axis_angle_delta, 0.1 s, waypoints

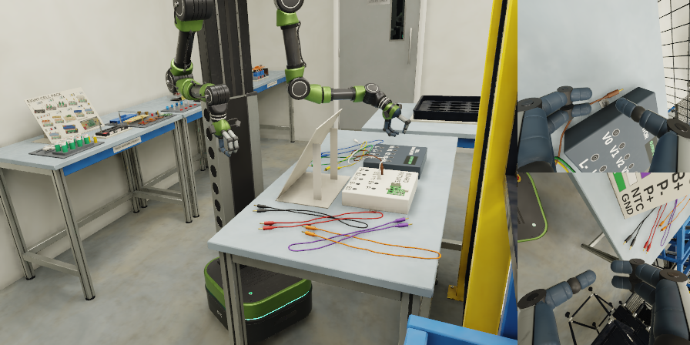R 258 -220 1007, 55 0 -84, 84 0 55, 18, tips 0 -19 130, 12 17 131, -12 17 131. L 403 586 942, 35 20 -91, 93 3 37, 30, tips 0 24 129, 12 -23 130, -12 -23 131. Base. Camera 1572 -923 1505, -79 49 -36, 55 83 -7

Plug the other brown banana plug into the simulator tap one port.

right position: 0.1 0.0 0.0; rotation: -0.65 -0.27 0.71 0.2; gripper: 1.9; thumb: 0.0 0.0 0.0; index: 0.0 0.0 0.0; middle: 0.0 0.0 0.0
left position: 4.0 3.3 -2.4; rotation: -0.48 -0.04 0.87 18.9; gripper: 3.0; thumb: 0.0 0.0 0.0; index: 0.0 -0.1 0.0; middle: 0.0 0.0 0.0
base: 0.1 0.0 0.0
